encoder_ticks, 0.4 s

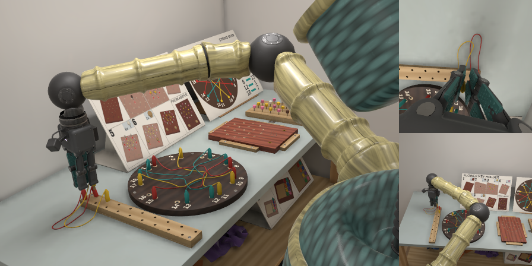R joints 117 36 67 88 -68 -85 -31, 821 -171 99, 0 -1 -100, 98 -21 0, 11. Torso joints 444. Camera -7 452 618, 55 -74 -39, -82 -57 -6
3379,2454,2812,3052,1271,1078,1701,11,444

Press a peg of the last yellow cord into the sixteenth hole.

3424,2505,2785,3102,1288,1073,1871,0,445
